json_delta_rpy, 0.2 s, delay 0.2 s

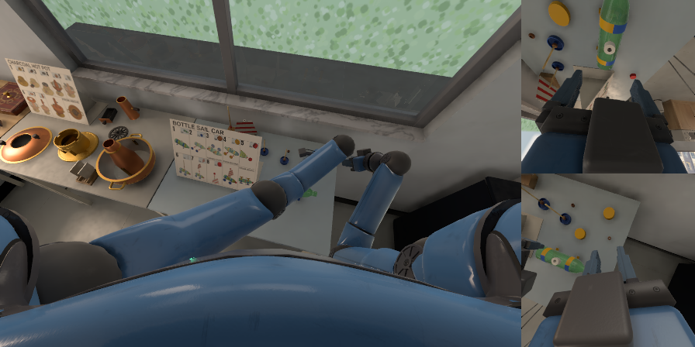R 509 -367 233, 55 14 -82, 25 -97 0, 33. L 475 -176 195, 6 41 -91, -96 26 6, 90. Base. Camera 95 -1 901, 48 -1 -88, -2 -100 0

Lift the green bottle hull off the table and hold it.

{"right": {"position": {"x": -0.3, "y": 0.9, "z": -19.7}}, "left": {"position": {"x": 0.0, "y": 0.2, "z": -19.4}}}
